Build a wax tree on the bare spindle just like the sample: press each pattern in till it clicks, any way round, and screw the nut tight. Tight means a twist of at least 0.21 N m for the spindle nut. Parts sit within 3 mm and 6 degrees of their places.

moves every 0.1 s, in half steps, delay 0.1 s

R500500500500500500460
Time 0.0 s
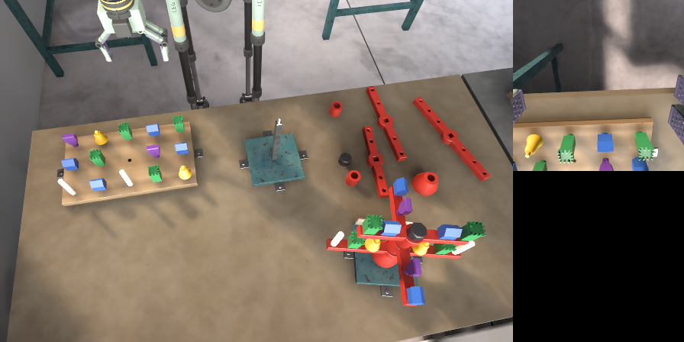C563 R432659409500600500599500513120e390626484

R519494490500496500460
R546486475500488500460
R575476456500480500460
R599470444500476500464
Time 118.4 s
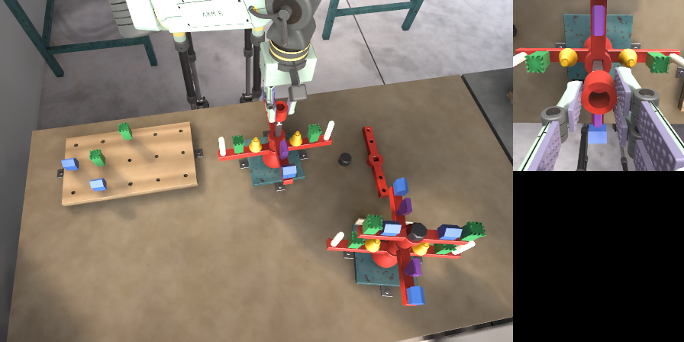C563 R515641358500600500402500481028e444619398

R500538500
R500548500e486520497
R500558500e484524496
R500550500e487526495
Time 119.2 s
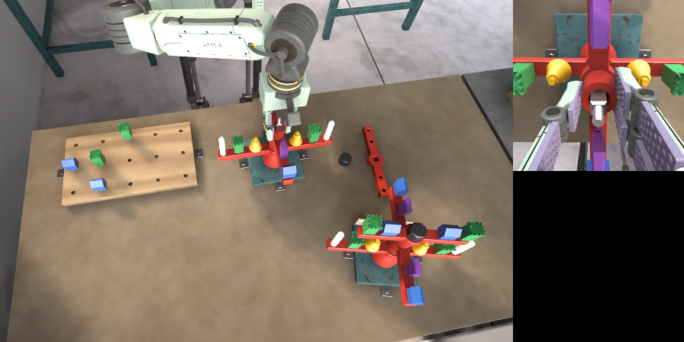C563 R515656358500600500402500481028e440626397

hold
R500502500500500500526
hold
hold
hold
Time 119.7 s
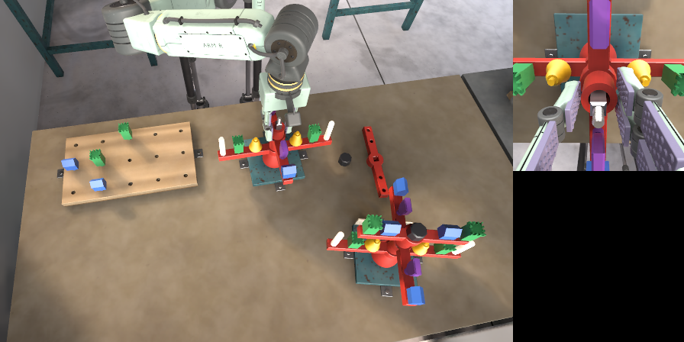C563 R515657358500600500402500481039e439626397

hold
hold
hold
hold
R500484500
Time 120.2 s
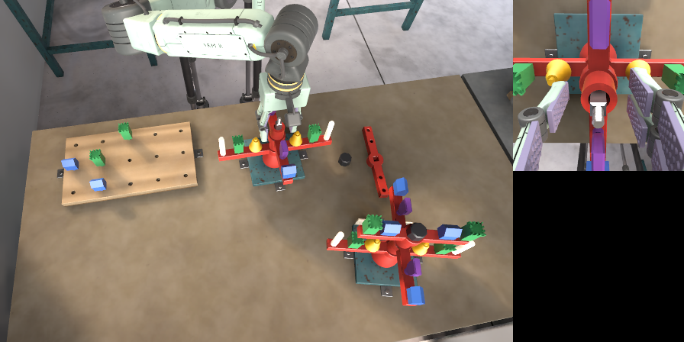C563 R515657358500600500402500481054e439626397

R500456500
R513426501e528460504
R530404501500502500500e552446503
R560418500500504500500e577450495
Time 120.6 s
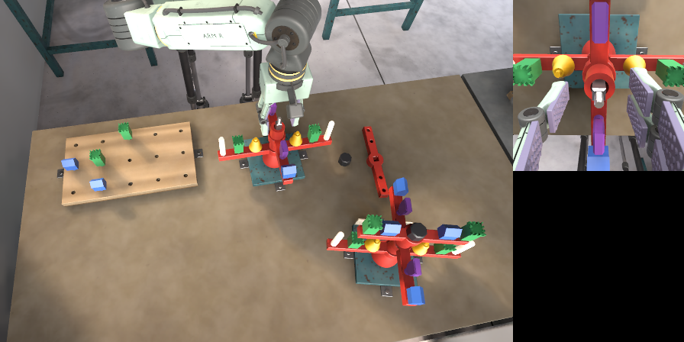C563 R516645358500600500402500482054e446619397

R594460500500506500500e593470486
R618504498500506500500e602488481
R623536498500506500500e598506480
R619556497498506499500e591520479
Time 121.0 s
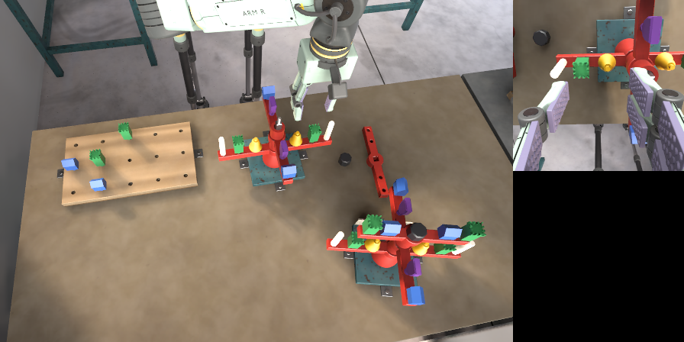C563 R537639358500600501401500485054e466615394

R617574498498506499500e586530482
R608584499498506499500e579536485
R601592498498506499500e573542487
R593598497498506499500e568548490
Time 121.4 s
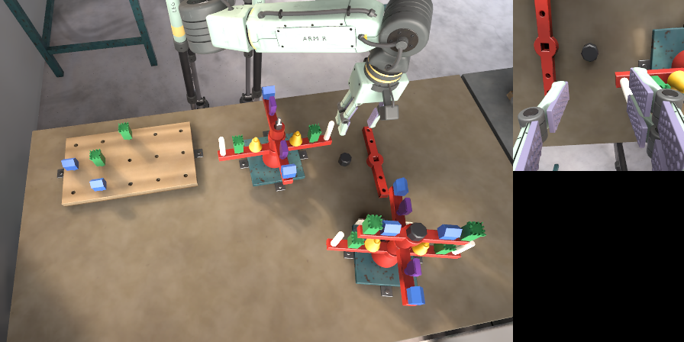C563 R561654357499600501401500490054e485622391

R589608498499506497500e566552491
R571604499e548550493
R545590500498502499500
R522562500
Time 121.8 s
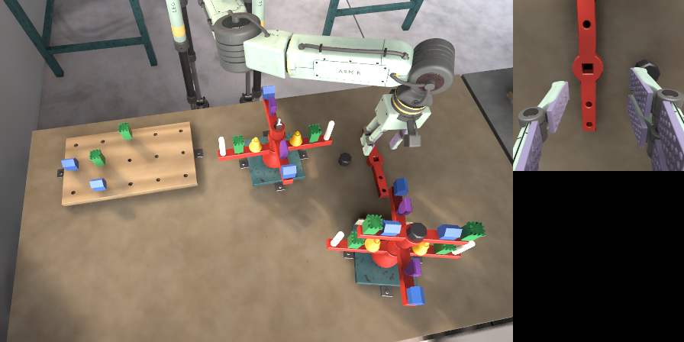C563 R578675357500600501400500493054e496632389

R507530498
hold
hold
hold
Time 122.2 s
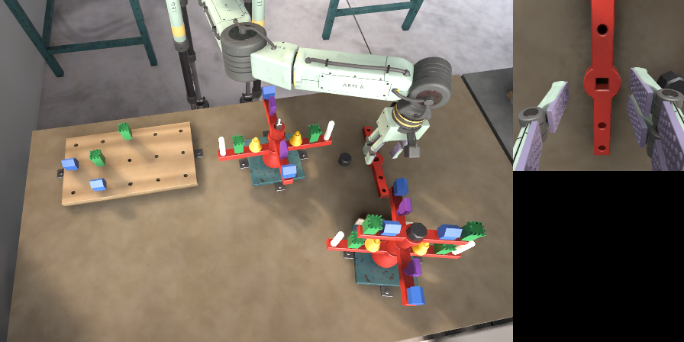C563 R579681357500600500400500494054e496635389

R497516501
R493532502500498500500
R494538500
R498530499
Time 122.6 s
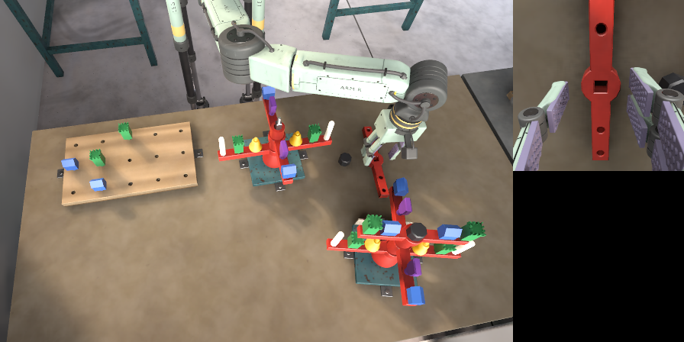C563 R578685357500600500400500493054e495637388

R502518501
hold
hold
hold
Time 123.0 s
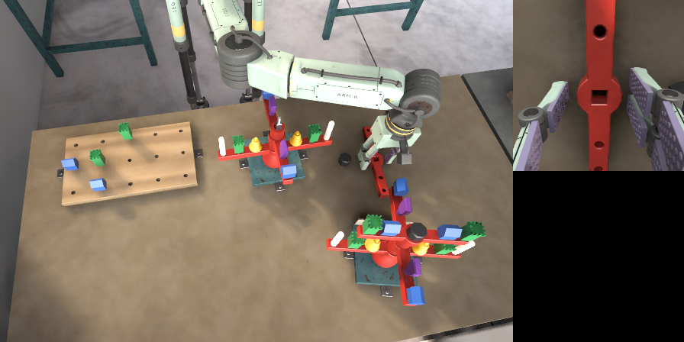C563 R579688357500600500400500493054e495639388

R500500500500500500460
R500500500500500500460
R500500500500500500460
R500500500500500500460
R500500500500500500460
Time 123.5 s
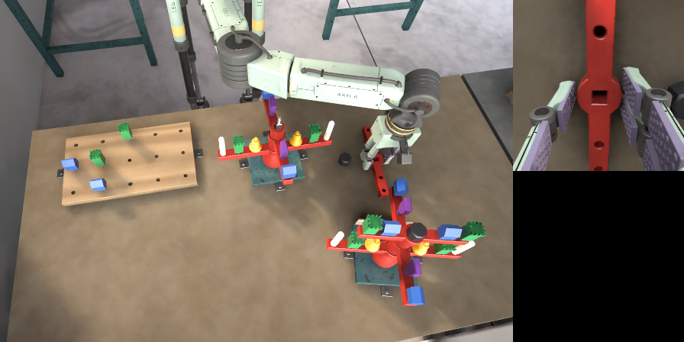C563 R579688357500600500400500493037e494639388

hold
hold
hold
R498486499e497488503
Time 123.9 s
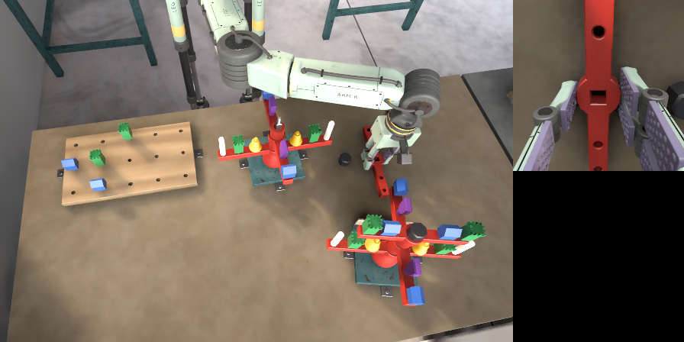C563 R579688357500600500400500493037e494639388

R498462499e500476506
R491432501500504500500e499464508
R482402502500512500500e496452511
R468390500500522500500e484446513
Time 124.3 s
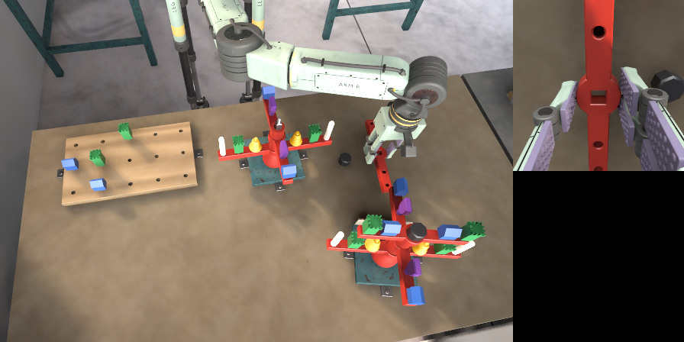C563 R577675357500600500400500497037e494631389

R451388500500532500500e472444513
R434402500502542501500e454446513
R420414501502552501500e440450511
R408422501502562501500e424454514
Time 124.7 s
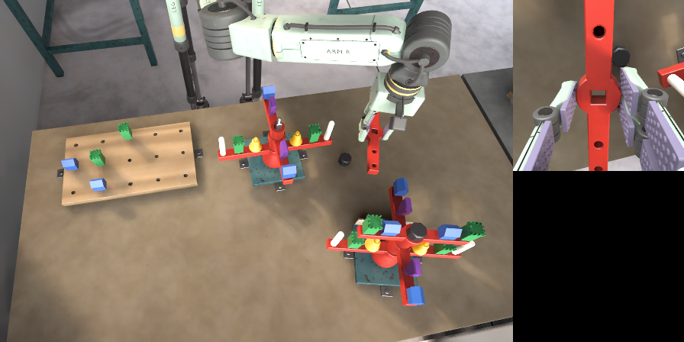C563 R563653357500600500404501527037e484620392

R399432502502566501500e416460517
R392446501502570501500e410464521
R384458500502576501500e405468525
R383474502502576501500e403474529
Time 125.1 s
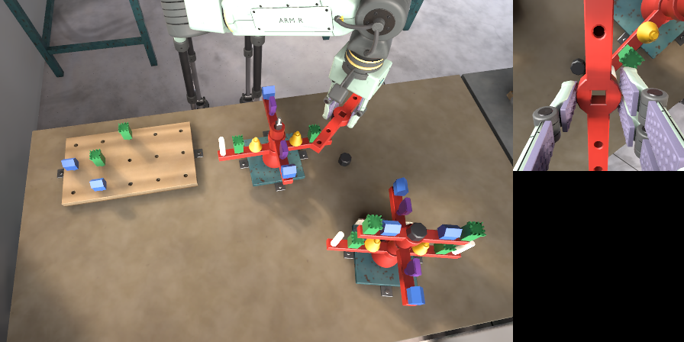C563 R541641358501600500430501571037e465612396

R377488502502580501500e396478537
R392502501502570501500e409496529
R412512500501558503500e427516517
R444514500501538503500e455520506
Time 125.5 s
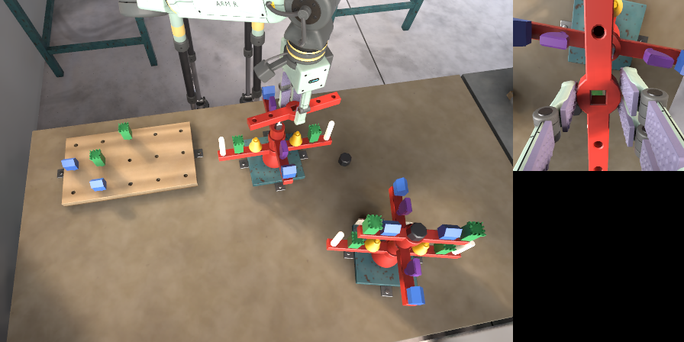C563 R518640358501600499474501597037e445610402

R477510500502516501500e482510502
hold
hold
hold
